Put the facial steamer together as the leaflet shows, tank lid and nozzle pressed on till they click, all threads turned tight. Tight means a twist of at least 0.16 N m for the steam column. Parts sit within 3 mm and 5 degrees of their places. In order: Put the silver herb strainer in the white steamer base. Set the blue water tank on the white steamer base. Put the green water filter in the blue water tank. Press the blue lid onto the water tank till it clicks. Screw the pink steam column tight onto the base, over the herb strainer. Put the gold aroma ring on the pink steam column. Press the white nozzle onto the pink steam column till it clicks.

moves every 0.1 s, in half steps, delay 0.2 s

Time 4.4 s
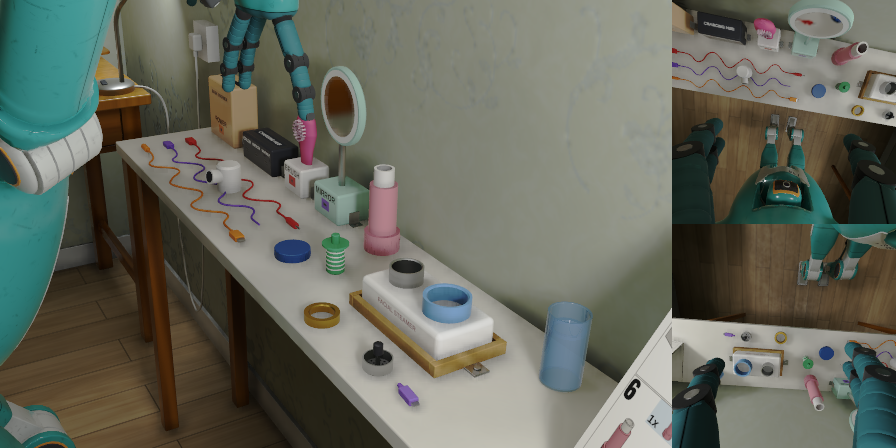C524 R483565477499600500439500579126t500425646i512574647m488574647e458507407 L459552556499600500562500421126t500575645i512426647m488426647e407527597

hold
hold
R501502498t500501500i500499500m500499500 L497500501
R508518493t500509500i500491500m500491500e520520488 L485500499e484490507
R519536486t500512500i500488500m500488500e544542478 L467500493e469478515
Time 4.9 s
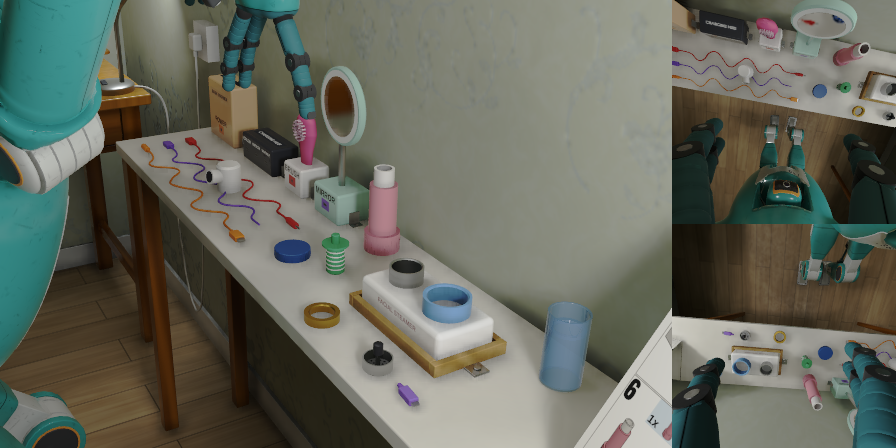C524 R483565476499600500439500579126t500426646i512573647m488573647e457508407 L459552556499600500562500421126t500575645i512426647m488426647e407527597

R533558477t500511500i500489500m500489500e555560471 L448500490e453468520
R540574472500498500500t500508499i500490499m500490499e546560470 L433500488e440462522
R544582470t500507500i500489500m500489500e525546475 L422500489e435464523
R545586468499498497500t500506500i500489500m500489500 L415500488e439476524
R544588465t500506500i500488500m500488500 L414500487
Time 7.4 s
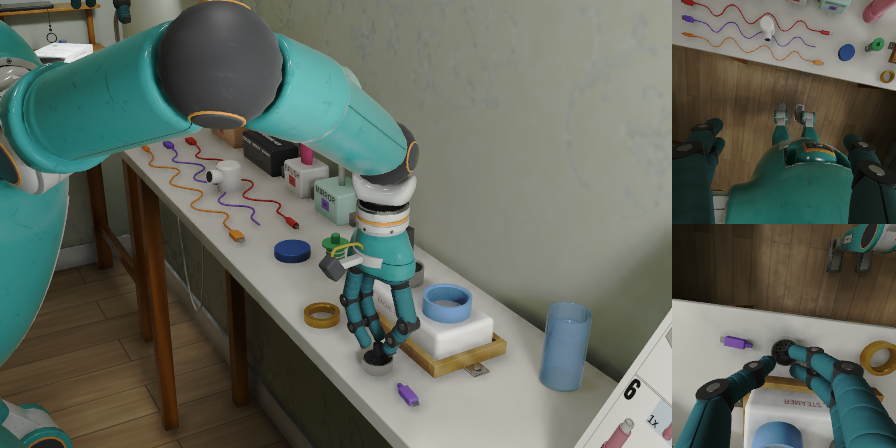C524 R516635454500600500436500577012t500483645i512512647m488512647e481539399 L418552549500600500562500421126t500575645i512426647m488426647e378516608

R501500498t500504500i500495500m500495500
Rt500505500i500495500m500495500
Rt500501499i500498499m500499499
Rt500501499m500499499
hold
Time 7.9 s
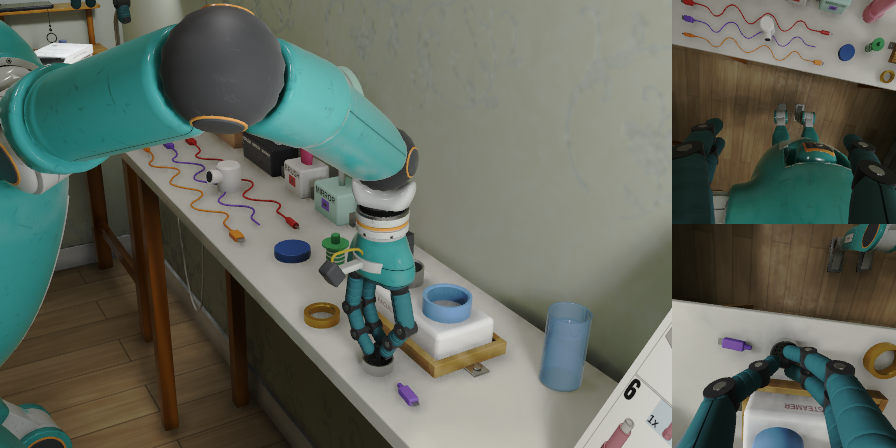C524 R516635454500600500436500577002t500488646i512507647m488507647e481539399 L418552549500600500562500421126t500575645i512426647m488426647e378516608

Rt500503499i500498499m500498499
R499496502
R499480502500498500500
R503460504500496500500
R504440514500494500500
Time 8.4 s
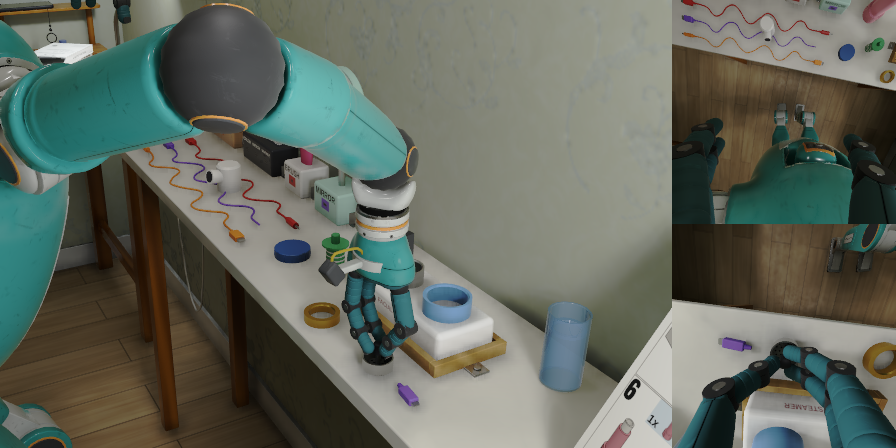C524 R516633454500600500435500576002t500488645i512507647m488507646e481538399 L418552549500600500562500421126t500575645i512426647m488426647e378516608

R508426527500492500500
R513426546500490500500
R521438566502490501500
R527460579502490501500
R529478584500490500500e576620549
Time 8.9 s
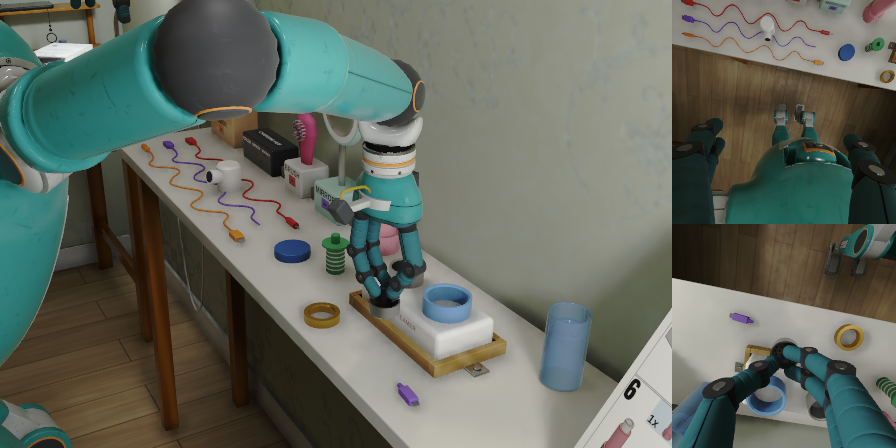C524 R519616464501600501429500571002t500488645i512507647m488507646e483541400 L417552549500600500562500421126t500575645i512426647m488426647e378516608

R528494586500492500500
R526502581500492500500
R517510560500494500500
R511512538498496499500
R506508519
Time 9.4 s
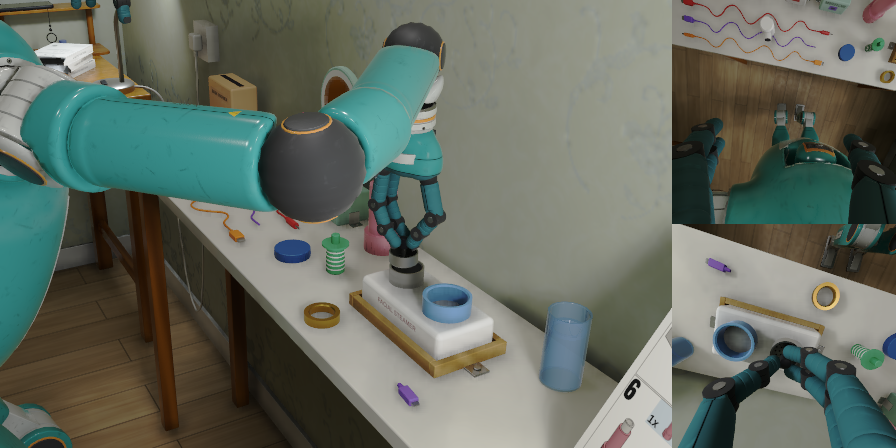C524 R526614485500600501424499565002t500488645i512507647m488507646e499566415 L418552549500600500562500421126t500575645i512426647m488426647e378516608

R502504505501498498500
hold
hold
R502504501502500501500
R503510499
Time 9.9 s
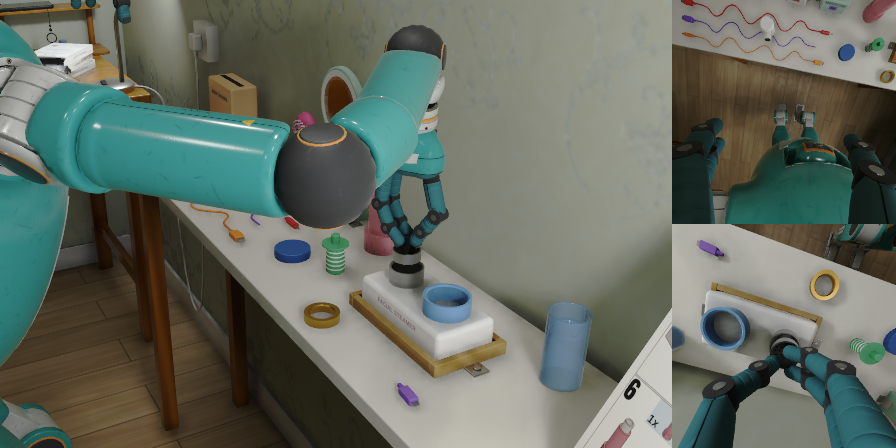C524 R526615487501600501423500564002t500488645i512507647m488507646e500567417 L418552549500600500562500421126t500575645i512426647m488426647e378516608

R501514498
R500516500
R500518500
R500520500
R500520500
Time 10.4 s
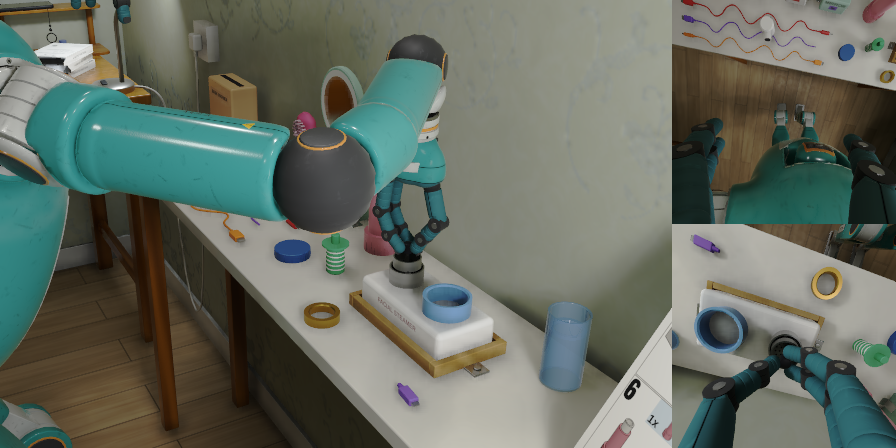C524 R527619487500600501423499564002t500488645i512507647m488507646e500569417 L418552549500600500562500421126t500575645i512426647m488426647e378516608

R500518500
R500512500
R500508500
hold
hold
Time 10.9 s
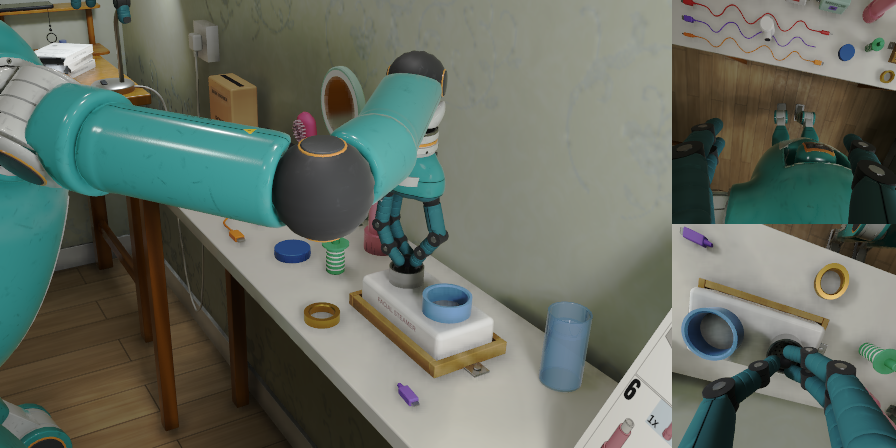C524 R527623487500600501423499564002t500488645i512507647m488507646e500570417 L418552549500600500562500421126t500575645i512426647m488426647e378516608

hold
Rt500499500i500501500m500501500
R500500500500502500500t500487501i500514501m500515501
Rt500474501i500525501m500525501
Rt500472500i500531500m500531500
R500498500t500480499i500525499m500525499
R500494500i500518499m500516499
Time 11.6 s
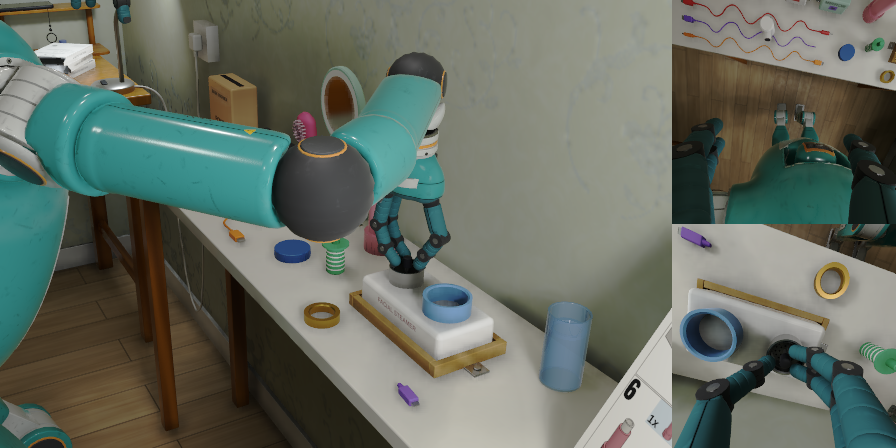C524 R527623487501600501424499565033t500471646i512521647m488523647e500570417 L418552549500600500562500421126t500575645i512426647m488426647e378516608

R500476500500498500500i500507499m500506499
R506458494t500499500i500502500
R527450476500498500500
R549450456500496500500i500499500
R565462440500496500500 L500500500
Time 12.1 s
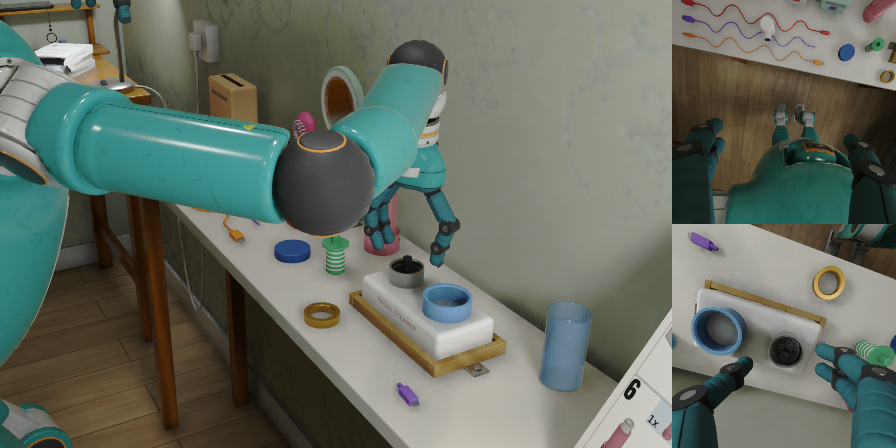C524 R528616486500600502423499564068t500457645i512542646m488542646e500567416 L418552549500600500562500421126t500575645i512426647m488426647e378516608

R573478433499496502500
R576492428497496501500
R578500429498496499500
R578506429498496499500
R577510431500496500500
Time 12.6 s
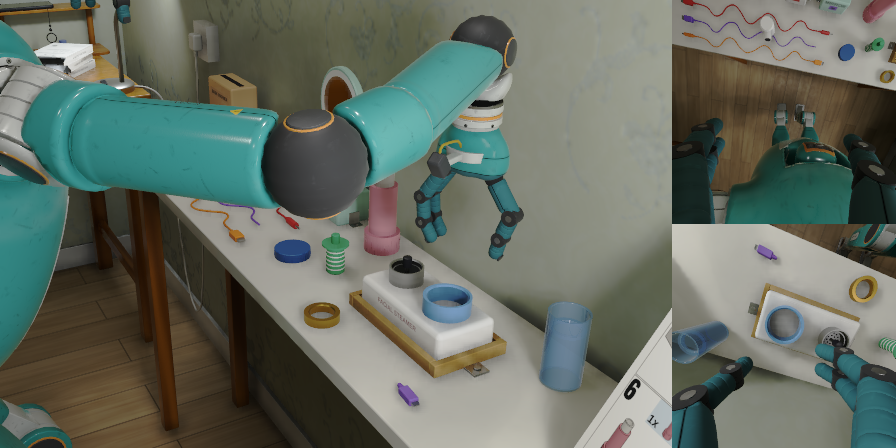C524 R547609469500600501421499561068t500457645i512542646m488542646e498563413 L418552549500600500562500421126t500575645i512426647m488426647e378516608

R573514433498496499500
R567518441
R550518455498498499500
R533516470
R517510486499498497500
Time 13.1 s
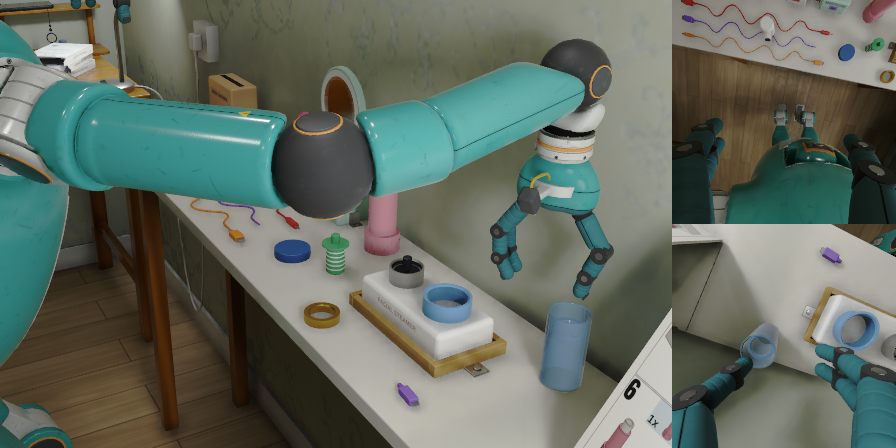C524 R566613452499600501419499558068t500457645i512542646m488542646e501565419 L418552549500600500562500421126t500575645i512426647m488426647e378516608

hold
hold
hold
R504518502t500504500i500496500m500496500
R508534502t500505500i500495500m500495500
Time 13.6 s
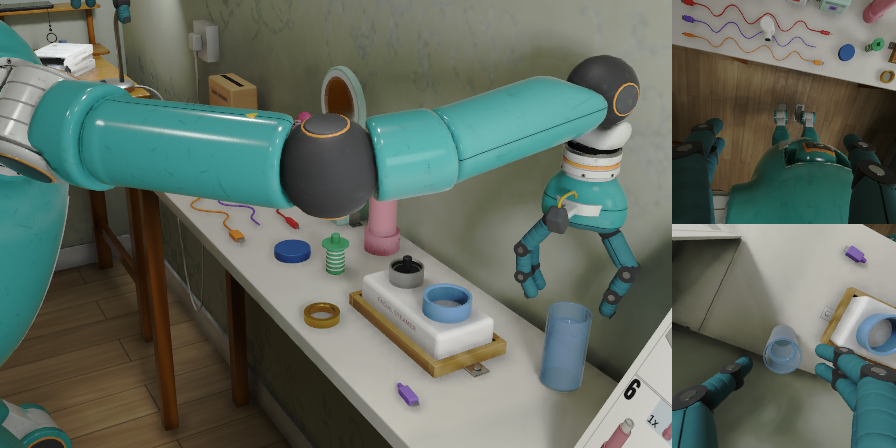C524 R570614449500600500418500557068t500457645i512542646m488542646e501566420 L418552549500600500562500421126t500575645i512426647m488426647e378516608

R506536501t500505500i500495500m500495500
R502526501t500505500i500495500m500495500
R500514500t500505500i500495500m500495500
R500506500t500505500i500495500m500495500
Rt500505500i500495500m500495500
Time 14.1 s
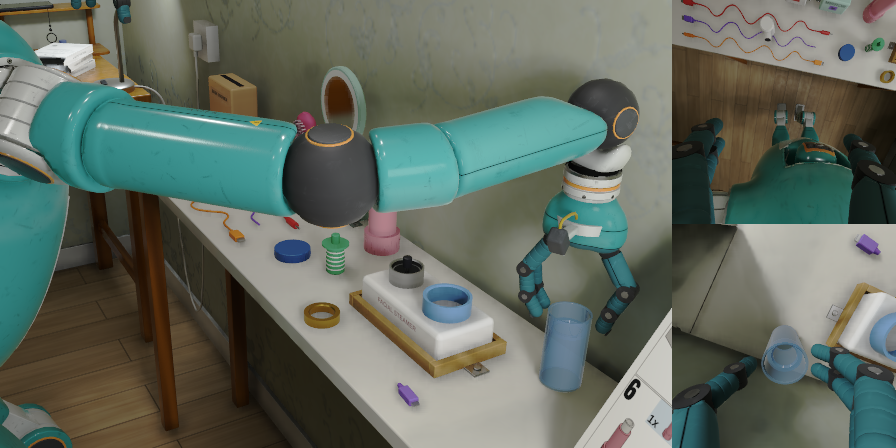C524 R570622449500600500418500557056t500463645i512536646m488536646e502569421 L418552549500600500562500421126t500575645i512426647m488426647e378516608

Rt500505500i500495500m500495500
Rt500505500i500495500m500495500
Rt500499500i500495500m500495500
R499496502t500504499i500497499m500497499
R494480503t500510498i500494499m500494499
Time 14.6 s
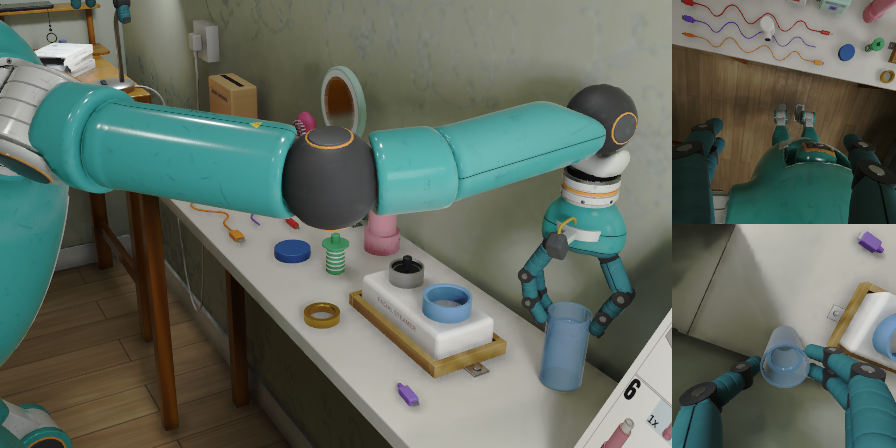C524 R571622449500600500418500557045t500468646i512530647m488530647e502569420 L418552549500600500562500421126t500575645i512426647m488426647e378516608

R486462508t500516496i500492498m500492498
R469444519
R450434529t500515496i500490498m500490498
R438432534t500514497
R432434540499500502500i500489498
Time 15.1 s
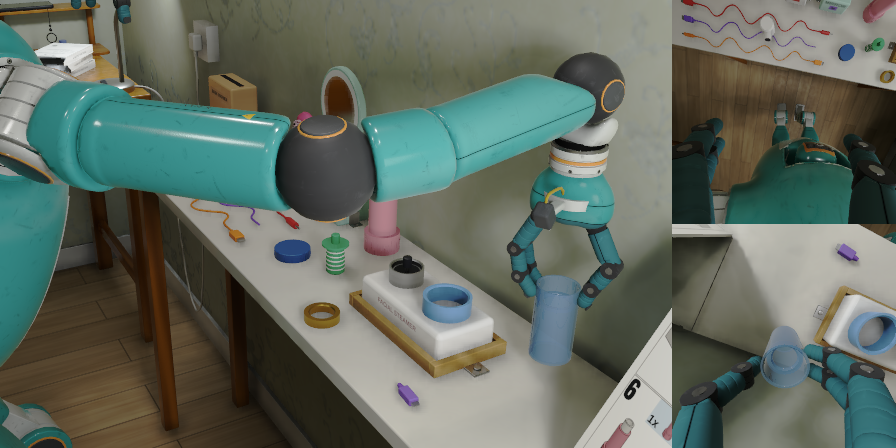C524 R564611453500600500418500557043t500470645i512530647m488530646e500564416 L418552549500600500562500421126t500575645i512426647m488426647e378516608

R427442542
R425450545
R425472545
R429494541
R456518526
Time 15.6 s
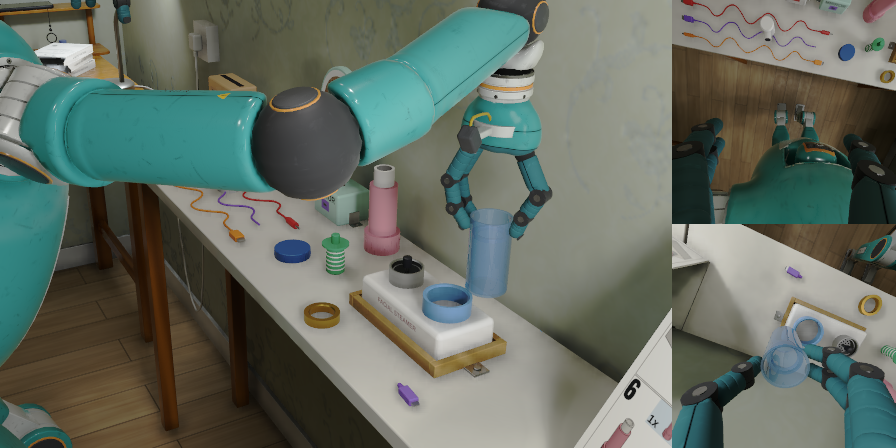C524 R544597465500600499418501557043t500470645i512530647m488530646e496557410 L418552549500600500562500421126t500575645i512426647m488426647e378516608

R482530513
R495522504
hold
R500500500
hold
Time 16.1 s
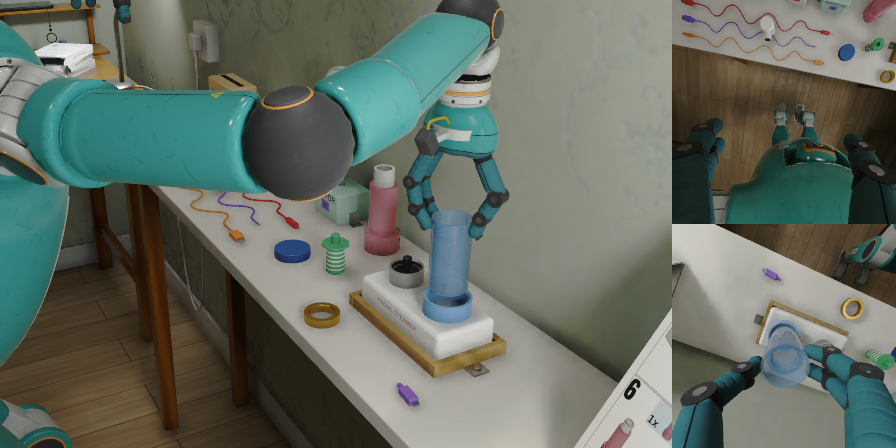C524 R538601468499600500418500557043t500470645i512530647m488530646e495557409 L418552549500600500562500421126t500575645i512426647m488426647e378516608

hold
R501508498
R504514497502500501500
R501518498
R500520500
R500522500
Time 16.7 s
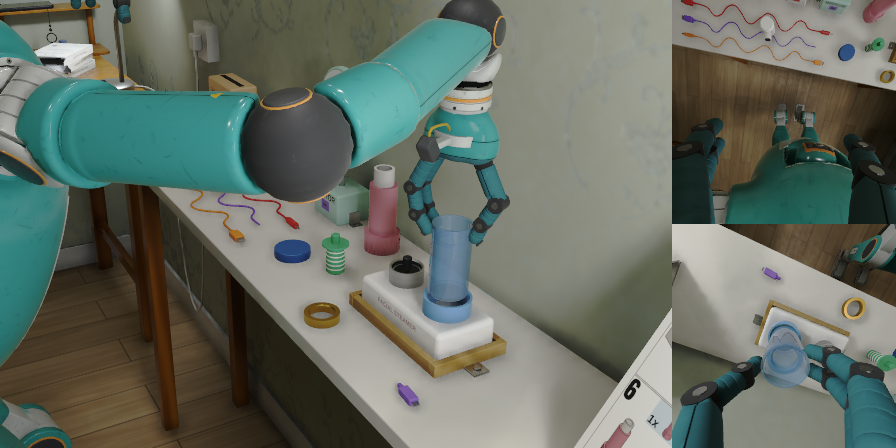C524 R538604468499600501418499557043t500470645i512530647m488530646e494557408 L418552549500600500562500421126t500575645i512426647m488426647e378516608

R500522500
R500518500
R500514500
R500510500
hold
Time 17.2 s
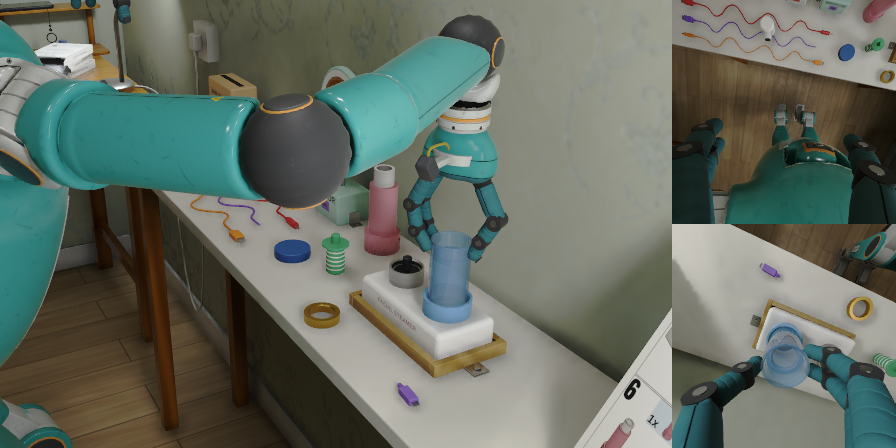C524 R538609468499600501418499557043t500470645i512530647m488530646e494558408 L418552549500600500562500421126t500575645i512426647m488426647e378516608

hold
Rt500510497i500492498m500492498
Rt500503499i500497499m500497499
Rt500499500i500501500m500501500
Rt500498500i500502500m500502500
Rt500497500i500503500m500503500
R500496500t500496500i500504500m500504500
R500478500t500495500i500505500m500505500
R500464500
R500474500m500502500
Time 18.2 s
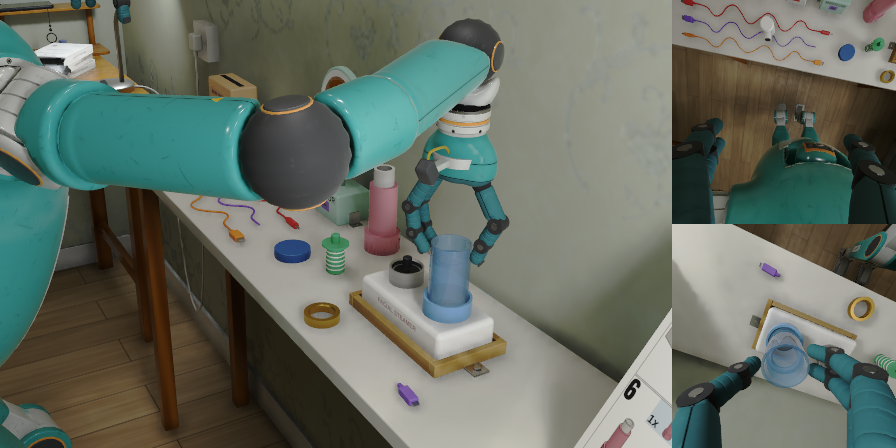C524 R538608468499600501418499557052t500465645i512534647m488534646e494558408 L418552549500600500562500421126t500575645i512426647m488426647e378516608

R500490500
hold
hold
R488484518t500508500i500492500m500492500
R474470538t500512500i500488500m500488500
R459480562501500498500t500512500i500488500m500488500
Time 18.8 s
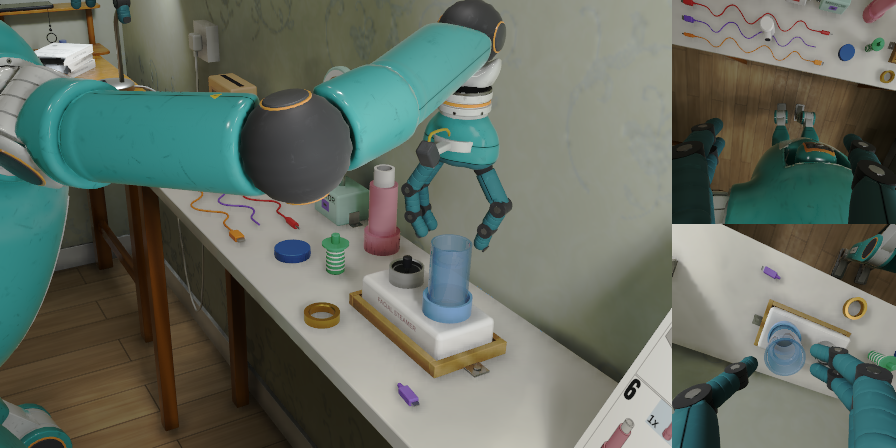C524 R537604468499600501418499558056t500463645i512536647m488536646e495557409 L418552549500600500562500421126t500575645i512426647m488426647e378516608

R446502578t500511500i500489500m500489500
R440518584t500504499i500497499m500497499
R442526585t500502500i500497500m500498500e524518547
R443534583t500503500i500498500m500498500e523514554
R444536581500500500500t500508498i500494499m500494499
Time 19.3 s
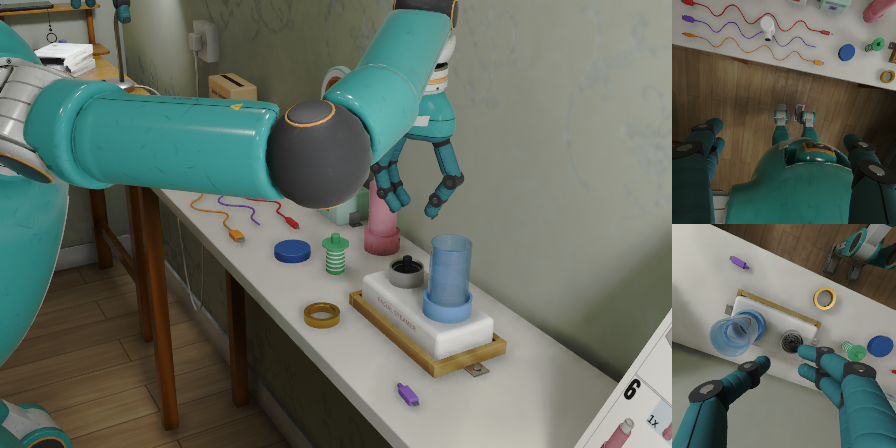C524 R524603487500600501418500557028t500477645i512522646m488522646e501563419 L418552549500600500562500421126t500575645i512426647m488426647e378516608

R445542579t500501500i500499500m500499500
R446546578500500500500t500505499i500495499m500496499e519524565
R450550571t500497501i500500501m500500501e515520561
R457548561t500498501m500500501e509530558
R469542544e505528541
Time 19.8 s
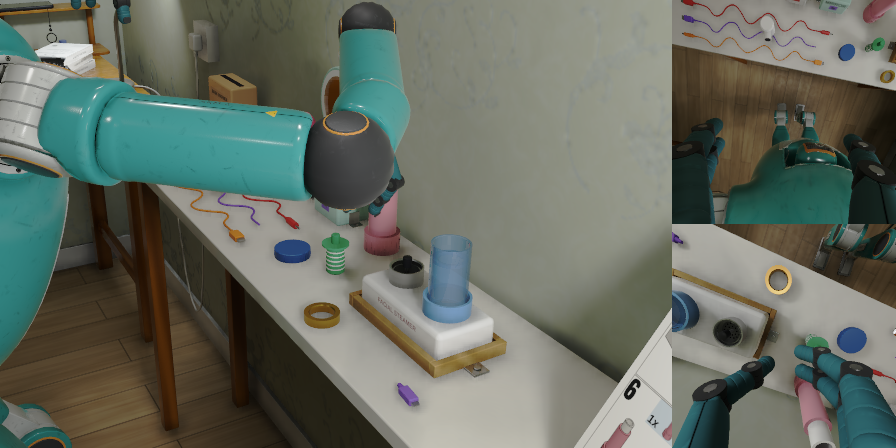C524 R509614508500600500418500557019t500482644i512518646m488519646e506570437 L418553549500600500562500421126t500575645i512426647m488426647e378517608

R482536524500500500500i500501500
R492520510
hold
R500502500
hold
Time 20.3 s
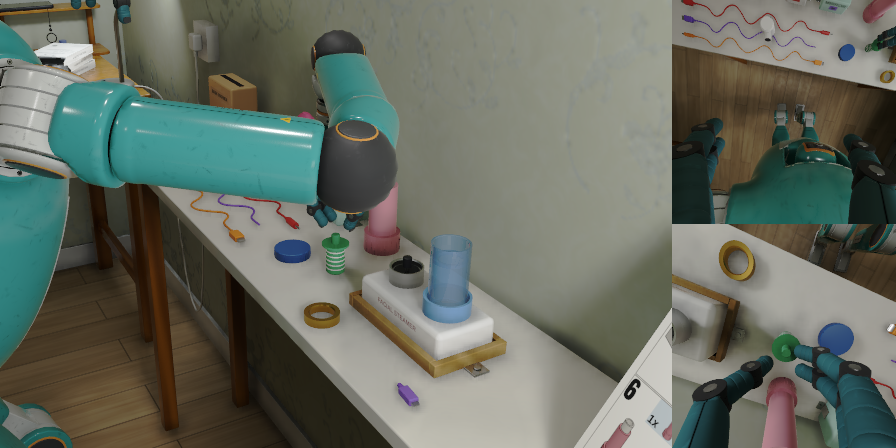C524 R503623517500600500418500557023t500480645i512519647m488519647e507575443 L418552549500600500562500421126t500575645i512426647m488426647e378517608

R501502498t500504500i500496500m500495500 L500500500
R501512498t500505500i500495500
R502522496t500505500i500495500m500495500
R499524497t500505500i500495500m500494500
R498520499t500505500i500495500m500495500
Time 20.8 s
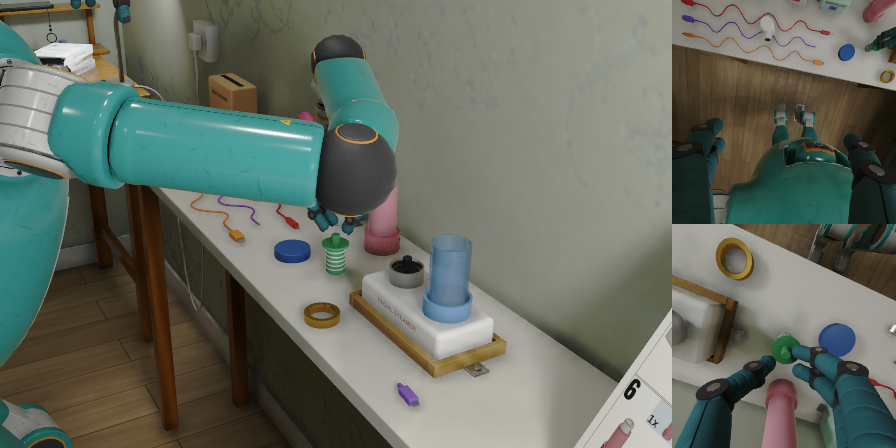C524 R503626516500600500418500557013t500484645i512515647m488515647e507576442 L418552549500600500562500421126t500575645i512426647m488426647e378517608

R500512500t500505500i500495500m500494500
Rt500505500i500495500m500494500
Rt500505500i500495500m500494500
Rt500502499i500498499m500498499
R500500500t500503498i500498498m500498498
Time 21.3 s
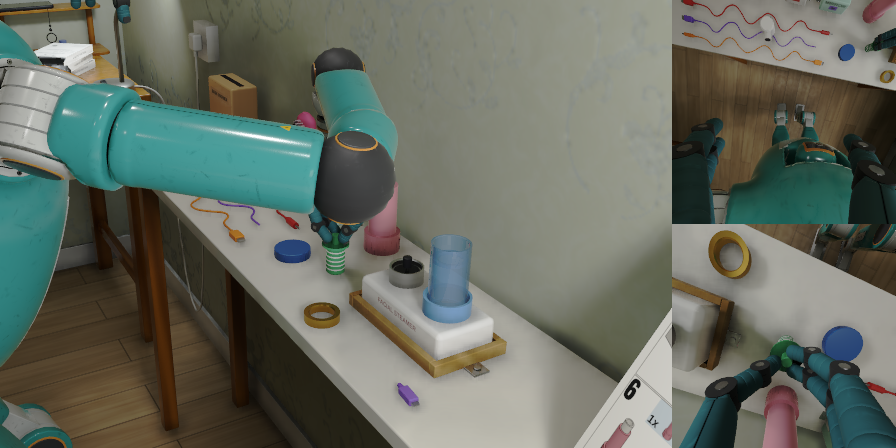C524 R503628516500600500418500557003t500489646i512510647m488509648e507577442 L417552549500600500562500421126t500575645i512426647m488426647e378516608

hold
R500496500i500498499
R503480495
R509458487
R522440469
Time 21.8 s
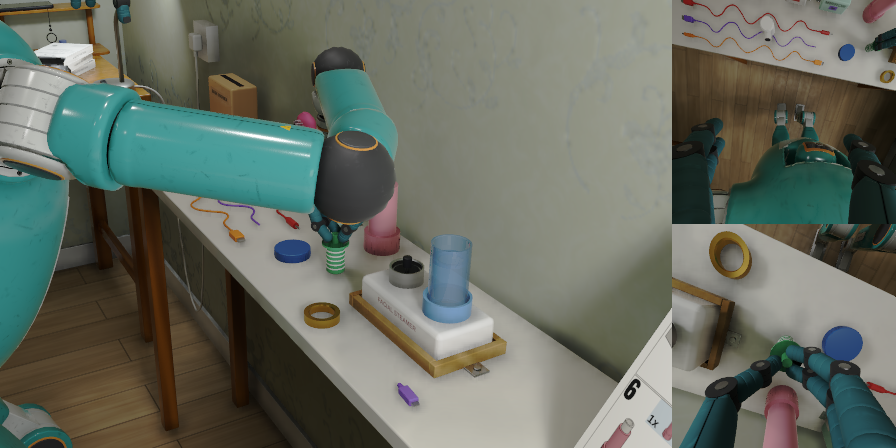C524 R503626516500600500418500557003t500490645i512511647m488509647e507576442 L418552549500600500562500421126t500575645i512426647m488426647e378517608

R533430452
R542428441
R546428436
R548430433
R549434431
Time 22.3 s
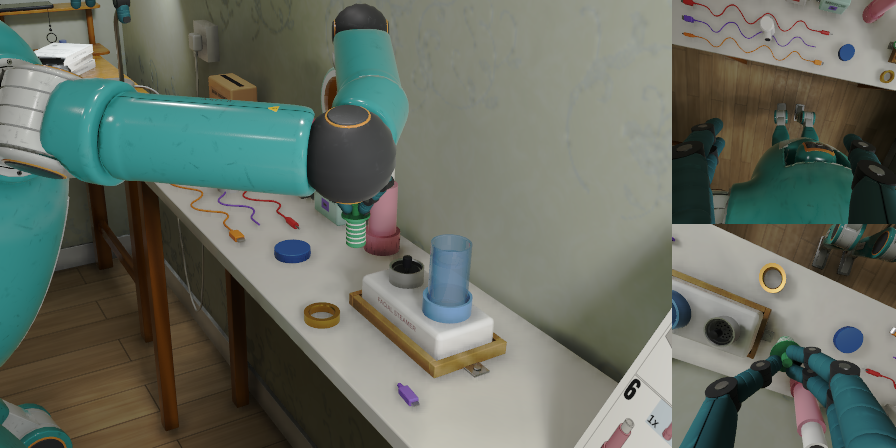C524 R513608503500600500418500557003t500490645i512511647m488509647e505565430 L418552549500600500562500421126t500575645i512426647m488426647e378517608

R550438429
R551440428
R553444424
R553450424
R553464424
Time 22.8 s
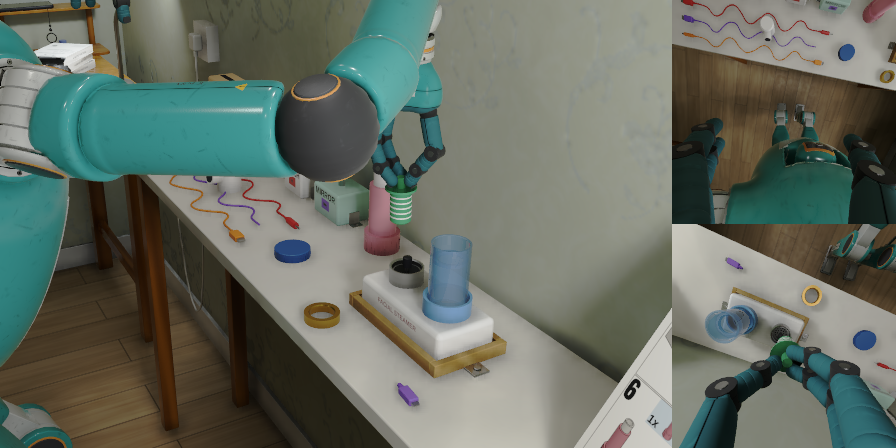C524 R527591484500600500418500557003t500490645i512511647m488509647e499555417 L418552549500600500562500421126t500575645i512426647m488426647e378517608

R551480428
R537504450
R519524474
R508520490498500499500
hold
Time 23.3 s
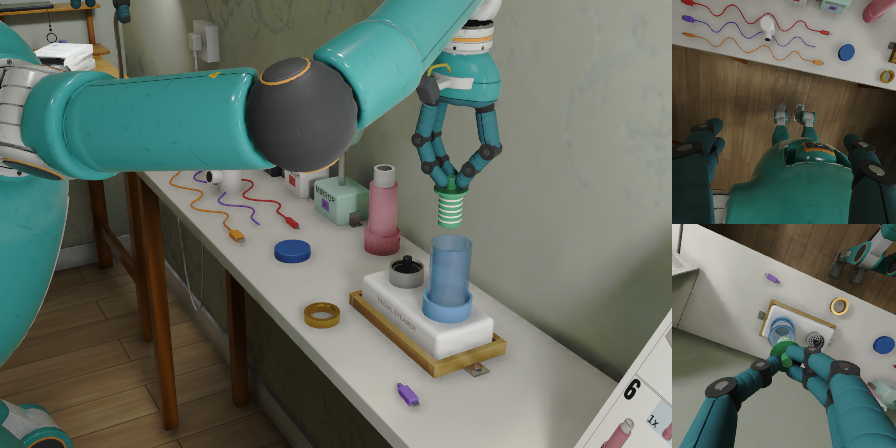C524 R538588468500600500418500557003t500490645i512511647m488509647e495551411 L418552549500600500562500421126t500575645i512426647m488426647e378517608

hold
R500500500
R500504500
R501514498499500502500
R503524499500500504500
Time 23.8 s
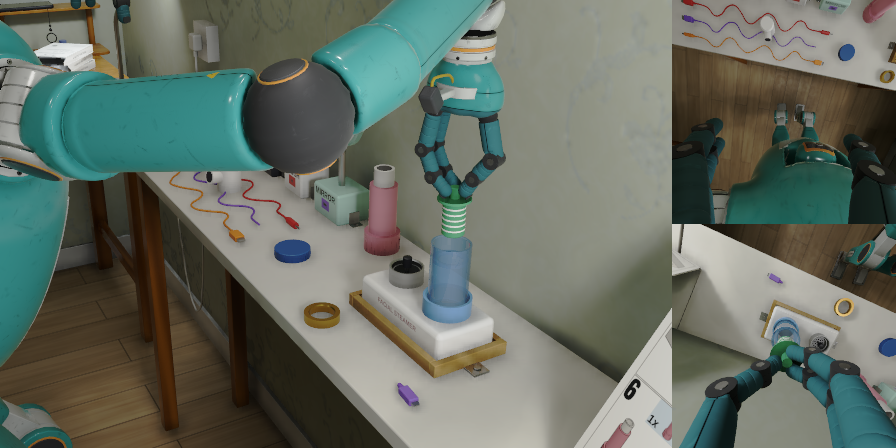C524 R538590468500600500418501557003t500490645i512511647m488509647e495552410 L418552549500600500562500421126t500575645i512426647m488426647e378517608

R502528501
R500528500499500502500
R500526500
R500528500
R500528500
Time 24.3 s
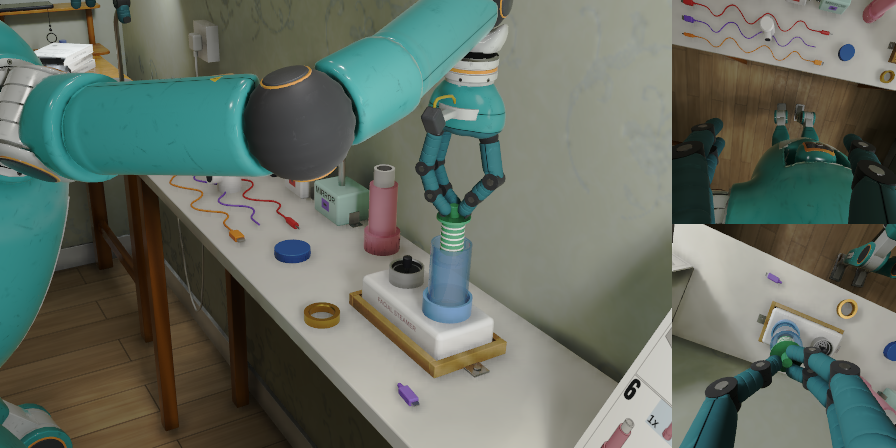C524 R538597468498600499418499557003t500490645i512511647m488509647e495553410 L417552549500600500562500421126t500575645i512426647m488426647e378517608

R502528501
R500528500
R500524500
R500520500
R500514500
